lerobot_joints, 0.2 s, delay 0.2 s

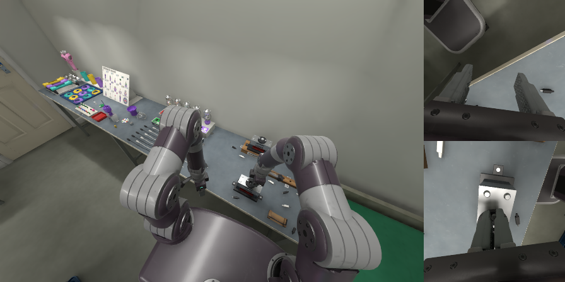R joints -21 31 35 92 0 23 -80, 410 -57 127, -1 -1 -100, -98 -19 1, 9. L joints 6 4 58 117 6 2 -61, 272 210 129, 0 0 -100, 76 65 0, 70. Torso joints 794. Base. Camera 13 31 867, 60 26 -76, 39 -92 0
{"right_j1.pos": -20.7, "right_j2.pos": 30.8, "right_j3.pos": 34.9, "right_j4.pos": 92.1, "right_j5.pos": -0.4, "right_j6.pos": 22.7, "right_j7.pos": -79.8, "right_grip.pos": 9, "left_j1.pos": 5.7, "left_j2.pos": 3.8, "left_j3.pos": 57.5, "left_j4.pos": 116.5, "left_j5.pos": 5.7, "left_j6.pos": 2.0, "left_j7.pos": -60.5, "left_grip.pos": 74, "t1.pos": 794.3, "forward.pos": 0.0, "left.pos": 0.0, "turn_left.pos": 0.0}

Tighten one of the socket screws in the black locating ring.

{"right_j1.pos": -20.6, "right_j2.pos": 30.9, "right_j3.pos": 35.0, "right_j4.pos": 92.0, "right_j5.pos": 0.1, "right_j6.pos": 22.7, "right_j7.pos": -25.5, "right_grip.pos": 0, "left_j1.pos": 5.7, "left_j2.pos": 3.9, "left_j3.pos": 57.5, "left_j4.pos": 116.5, "left_j5.pos": 5.7, "left_j6.pos": 2.0, "left_j7.pos": -60.5, "left_grip.pos": 74, "t1.pos": 794.2, "forward.pos": 0.0, "left.pos": 0.0, "turn_left.pos": 0.0}
